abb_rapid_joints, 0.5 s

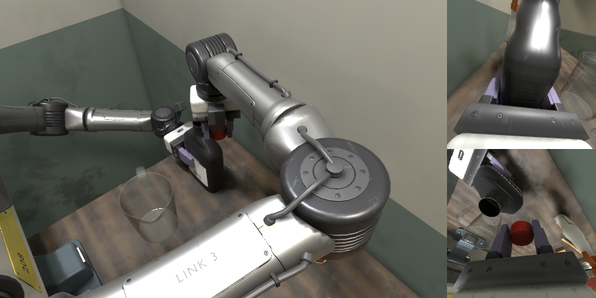R joints 97 16 -94 97 96 -87 -155, 491 8 242, 1 0 -100, 82 -57 0, 39. L joints 31 39 -52 93 142 -48 85, 485 87 94, 4 -100 1, -100 -4 0, 57. Torso joints 426. Camera 219 -380 708, 39 54 -75, 78 -63 -4
T_ROB_R: MoveAbsJ [97.3,15.9,-94.2,96.9,96.4,-87.1,-154.7], vmax, fine, tool0;
T_ROB_R: g_MoveTo 38.6;
T_ROB_L: MoveAbsJ [31.4,39.1,-51.7,93.4,142.0,-47.7,84.8], vmax, fine, tool0;
T_ROB_L: g_MoveTo 56.8;
Set_torso [425.6];

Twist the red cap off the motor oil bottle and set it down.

T_ROB_R: MoveAbsJ [89.5,25.3,-99.7,101.2,87.6,-80.2,-158.3], vmax, fine, tool0;
T_ROB_R: g_MoveTo 28.6;
T_ROB_L: MoveAbsJ [31.8,39.4,-52.0,94.1,141.6,-47.1,85.4], vmax, fine, tool0;
T_ROB_L: g_MoveTo 47.9;
Set_torso [422.1];
